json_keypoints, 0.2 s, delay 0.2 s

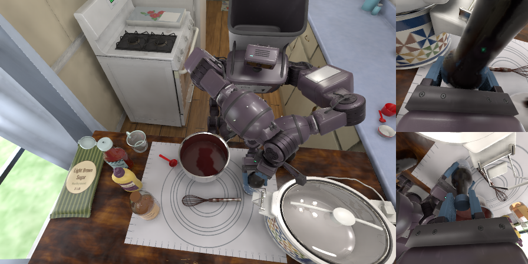R 784 -8 227, 0 0 -100, 89 -46 0, 29. L 786 -10 102, 89 8 -45, 9 -100 0, 67. Camera 1063 -200 861, -55 -8 -83, -11 99 -2
{"right": {"points": [783.6, -8.4, 346.5, 762.3, 2.6, 226.5, 805.6, -19.6, 226.6]}, "left": {"points": [679.4, -19.8, 155.6, 790.0, -53.6, 101.8, 782.3, 32.7, 101.4]}}

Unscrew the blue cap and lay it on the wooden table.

{"right": {"points": [783.8, -8.6, 346.5, 774.2, -10.3, 226.5, 793.8, -6.6, 226.5]}, "left": {"points": [678.8, -19.6, 155.4, 789.0, -48.8, 101.8, 782.3, 27.7, 101.3]}}
